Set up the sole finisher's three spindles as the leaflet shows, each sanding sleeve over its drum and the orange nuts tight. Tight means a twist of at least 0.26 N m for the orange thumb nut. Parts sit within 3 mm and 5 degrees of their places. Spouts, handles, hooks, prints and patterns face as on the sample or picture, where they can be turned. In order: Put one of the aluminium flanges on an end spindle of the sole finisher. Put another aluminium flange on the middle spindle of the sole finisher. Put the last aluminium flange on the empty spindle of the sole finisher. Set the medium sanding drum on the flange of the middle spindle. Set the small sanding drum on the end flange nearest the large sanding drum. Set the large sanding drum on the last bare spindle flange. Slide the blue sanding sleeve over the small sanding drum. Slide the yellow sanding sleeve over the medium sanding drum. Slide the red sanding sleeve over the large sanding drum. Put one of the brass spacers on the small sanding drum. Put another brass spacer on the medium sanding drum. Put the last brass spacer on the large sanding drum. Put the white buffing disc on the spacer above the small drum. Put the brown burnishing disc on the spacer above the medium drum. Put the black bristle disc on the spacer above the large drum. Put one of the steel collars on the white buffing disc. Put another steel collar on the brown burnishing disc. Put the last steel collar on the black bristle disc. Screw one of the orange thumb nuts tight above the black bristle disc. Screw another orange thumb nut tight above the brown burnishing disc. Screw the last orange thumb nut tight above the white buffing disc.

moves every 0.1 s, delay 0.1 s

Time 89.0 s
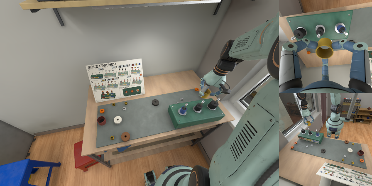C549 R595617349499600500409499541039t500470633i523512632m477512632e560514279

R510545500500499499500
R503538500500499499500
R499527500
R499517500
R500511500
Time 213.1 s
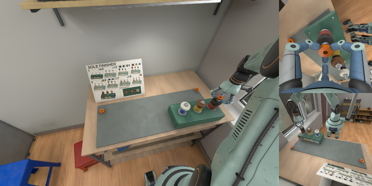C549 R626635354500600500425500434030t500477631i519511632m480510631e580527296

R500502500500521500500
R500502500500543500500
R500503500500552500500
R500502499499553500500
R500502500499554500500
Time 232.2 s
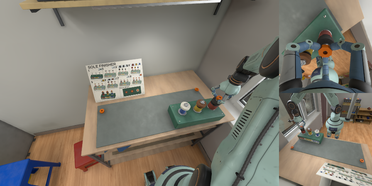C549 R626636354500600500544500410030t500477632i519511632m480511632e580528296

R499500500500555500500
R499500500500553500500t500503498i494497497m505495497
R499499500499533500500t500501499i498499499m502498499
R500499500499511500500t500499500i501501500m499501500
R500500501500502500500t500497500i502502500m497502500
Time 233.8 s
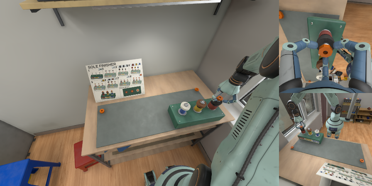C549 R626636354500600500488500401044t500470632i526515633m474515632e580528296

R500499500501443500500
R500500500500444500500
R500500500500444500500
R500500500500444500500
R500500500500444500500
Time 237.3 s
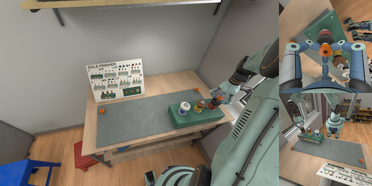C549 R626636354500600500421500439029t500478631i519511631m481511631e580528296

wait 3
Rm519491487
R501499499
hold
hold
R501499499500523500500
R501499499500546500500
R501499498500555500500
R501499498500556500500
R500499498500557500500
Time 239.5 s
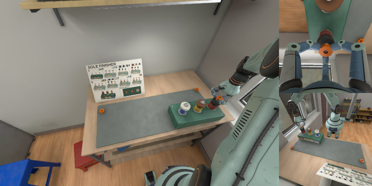C549 R626636354500600500538500593028t500478631i519511631m481511631e580528295

R500499499500556500500
R500499499500556500500
R500499499500556500500
R500499499500556500500
R500499499500555500500
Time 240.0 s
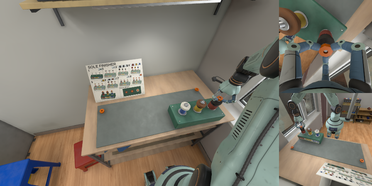C549 R626636354500600500599500514028t500478631i520511631m482511631e580527295

R500499500500556500500
R500499500500555500500
R500499500500556500500
R500499500500557500500
R501499499500556500500
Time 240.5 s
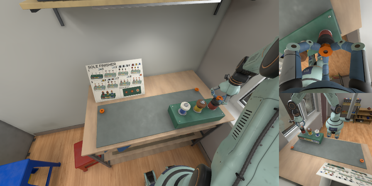C549 R626636354500600500562500422028t500478631i520511631m482511631e580527295

R501499499500555500500
R501499499500555500500i480490486m519492487
R501499499500551500500
R501499499500533500500
hold
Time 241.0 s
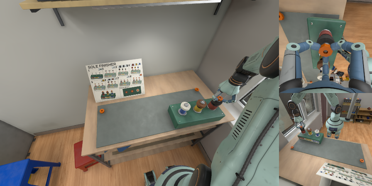C549 R626636354500600500467500406028t500478631i520510631m482511631e580527295

R501499499500502501500
hold
R501499498500500500500
hold
R500500500t500513492i479491485m518490487
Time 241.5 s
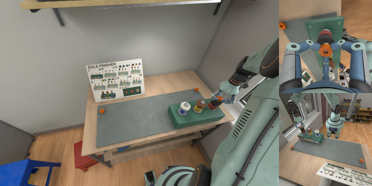C549 R626636354500600500456500410028t500478631i520510631m482512631e580528295

hold
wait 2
Rt500511494i481492488m515491490
Rt500505498i491496496m507496496
Rt500499500i500500501m500500501
Rt500497500i502501500m498501500
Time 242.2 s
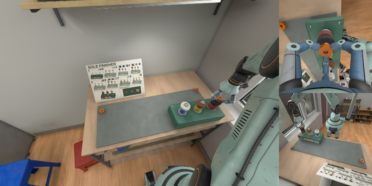C549 R626636354500600500457500410029t500477632i520510631m482512631e580528296

Rt500495500i503502500m497502500
Rt500494501i504503500m495503500
Rt500495501i505504501m494503501
Ri503503501m496502501
Rt500499500m498500501
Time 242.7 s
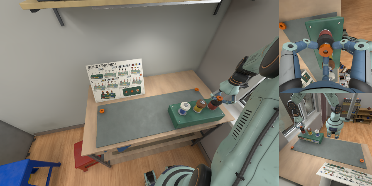C549 R626636354500600500456500410042t500470633i525514632m476515632e580528296

hold
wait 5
R500500500500478500500
R501499499500457500500
R501499499500449500500
R501499499500448500500
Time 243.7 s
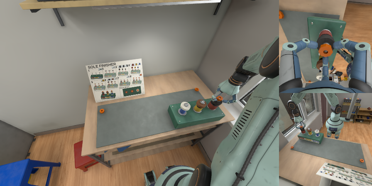C549 R626636354500600500487500401044t500470633i526515632m475515633e580528296

R500500500500448500500
R500500500500448500500t500503500i498499500m502499500
R500500500500448501500
R500500500500451501500t500502500i499500500m501500500
R500500500501469500500t500504499i496498498m504498498
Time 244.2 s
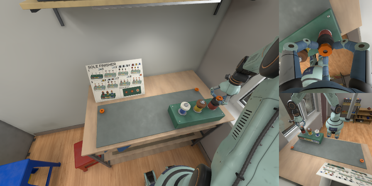C549 R626636354500600500574500433041t500472632i525514632m476514633e580528296

R500500500501488500500t500499500i500500501m500499500
R500500500500498500500t500503499i496497498m504497498
Rt500503501i497498501m503498501
hold
Rt500499500i497498501m503499501
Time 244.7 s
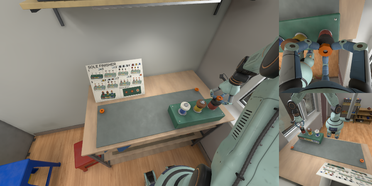C549 R626636354500600500590500457034t500475632i522512631m479512631e580528296

Rt500501499i497499499m503498499
Rt500508495i489494493m511494493
Rt500512493i485492489m515491489
R500500500t500511494i486492490m514492490
Rt500511495i485492491m514492491
hold
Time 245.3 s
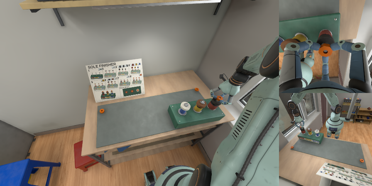C549 R626636354500600500590500456029t500477632i519511631m481510631e580528296

hold
Rt500512493i484490489m516491489
R500499500500504500500t500515492i481489486m519489486
R500499500500522500500t500515491i480488485m520489485
R500499500500542500500m519489486
R500499500499551500500i479489485
R501499501499553500500
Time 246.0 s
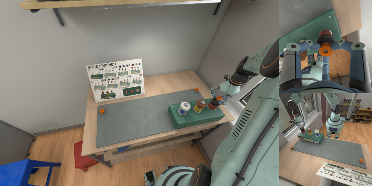C549 R626636354500600500565500424028t500477632i521510631m483511631e580527296

R501499501500553500500
R501499500500551500500
R500499500499540500500t500514492i476496485m514482486
R501499500499527500500
R500500500500493500500i474500485m511479486
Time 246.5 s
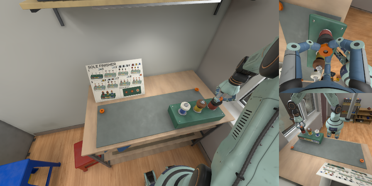C549 R626636354500600500488500401028t500478631i523503631m487516630e580528296

R500500499501484500500
Ri474500485m512478486
R499500500
hold
R499500500500503500500i475500486m514478485
R499500500499509500500
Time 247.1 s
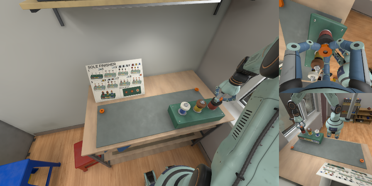C549 R626636354500600501499501400027t500478631i521506631m484514631e580528296

R499500500499513500500
R499500500500510500500i474502485m513477484
hold
hold
Rt500509495i482501491m510483490
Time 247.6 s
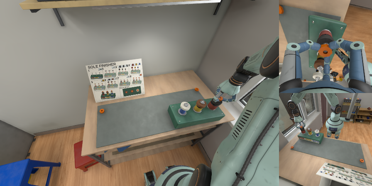C549 R626636354499600501487500401027t500478631i521505631m484514631e580528296

Rt500502499i495500499m503496499
Rt500498500i501501500m499500500
Rt500497500i502502500m497501500
Rt500494500i504505500m493502500
Rt500493500i505507500m491501500
Rt500495501i503509501m492500501
Rt500498501i501506501m495498501
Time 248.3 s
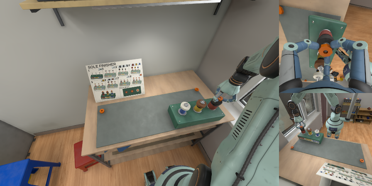C549 R626636354499600500485500401039t500472632i526509631m479517632e580528296

Ri499503501
Rt500501500
hold
hold
R500490500
R497480500500499500500
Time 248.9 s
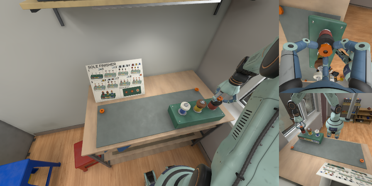C549 R626636354500600500485500401044t500470632i526514632m474515632e580528296

R488474500500495500500
R476473500500490500500t500499500i500501500
R461481501500484500500
R450491501499480500500
R445497501499478500500
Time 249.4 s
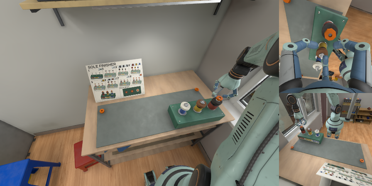C549 R616624354500600501499501400044t500470632i526515633m474515632e572521290

R444499500500478500500
R444501501500478500500
R445501501500478501500
R444503501500478501500
R446506500500478501500
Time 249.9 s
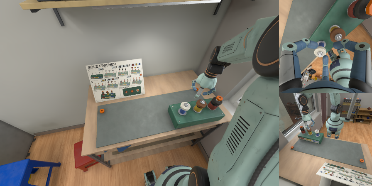C549 R585624354501600500540500408045t500470632i526515633m474515632e559516284

R445509501500478501500
R445511501500478501500
R447512501500478501500
R447513501500478501500
R446513501500478501500
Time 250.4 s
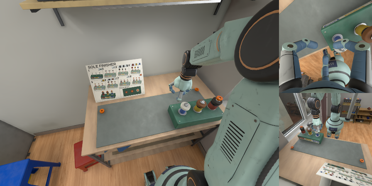C549 R556629355501600500574500432045t500470632i526515633m474515632e551515284

R445513501500477501500
R446513501500478501500
R446513502500478501500
R446514501500478501500
R447513501500478501500
